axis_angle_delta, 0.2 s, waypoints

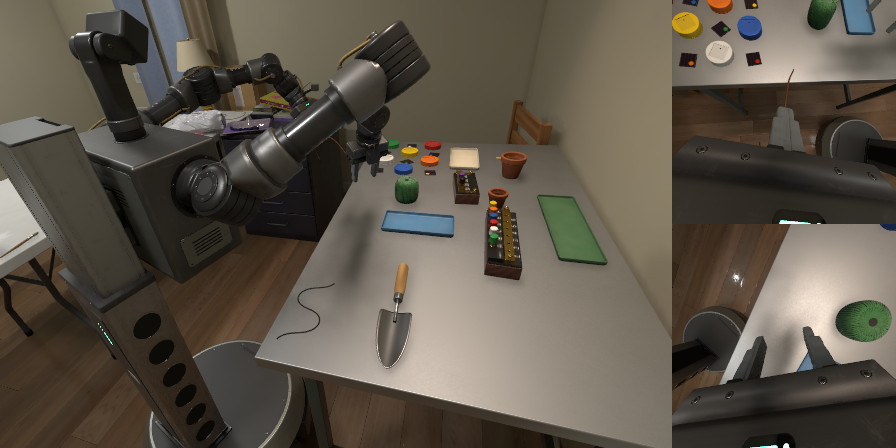R 533 -272 124, 19 26 -95, 85 -52 3, 52. L 691 8 166, 7 -61 -79, -100 -7 -4, 0. Base. Camera -270 -792 573, 65 53 -54, 58 -81 -8

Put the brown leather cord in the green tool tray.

right position: -0.1 -0.4 0.0; rotation: 0.89 -0.44 -0.08 0.1
left position: 0.0 -0.3 0.0; rotation: 0.99 -0.09 0.06 0.1
base: 3.2 -0.1 -4.2
